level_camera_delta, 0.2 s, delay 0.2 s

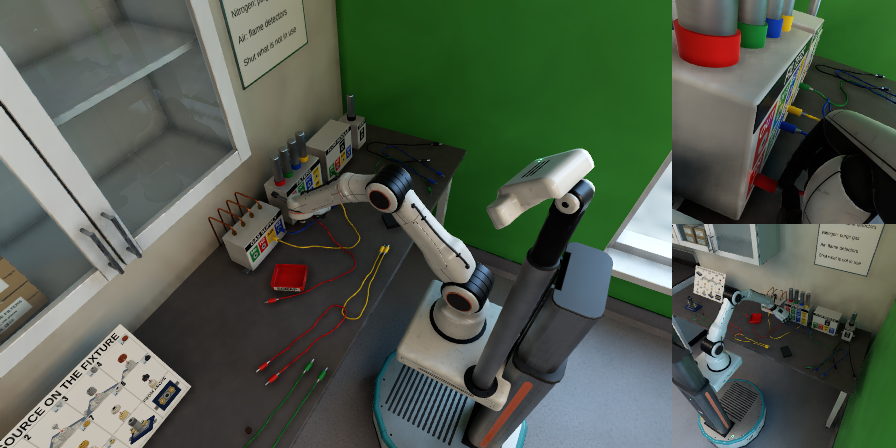R -212 1178 1130, -29 94 18, 52 0 85, 0, tips 18 62 151, 27 72 154, 9 64 89, -14 61 79, -31 59 72. Base. Camera 2049, -5 73 68, 100 7 0

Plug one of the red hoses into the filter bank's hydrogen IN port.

R497498499500499499501t509517490i504482487m500500504r500499503l501498502 B500500500
